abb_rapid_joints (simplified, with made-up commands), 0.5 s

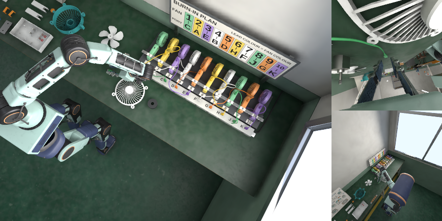R joints 23 70 -22 79 50 91 11, 439 -122 39, -15 80 -58, -98 -19 0, 30. Torso joints 372. Base. Camera 195 -645 1232, 16 12 -98, 52 -86 -1
MoveAbsJ [23.3,69.9,-21.9,78.9,50.3,90.7,11.5], v10, fine, tool0;
g_MoveTo 29.6;
Set_torso [371.9];
Set_base [0.0,0.0,0.0];

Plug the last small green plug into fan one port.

MoveAbsJ [23.7,71.8,-21.4,77.6,50.5,90.0,11.3], v30, fine, tool0;
g_MoveTo 29.9;
Set_base [0.0,-0.2,0.0];
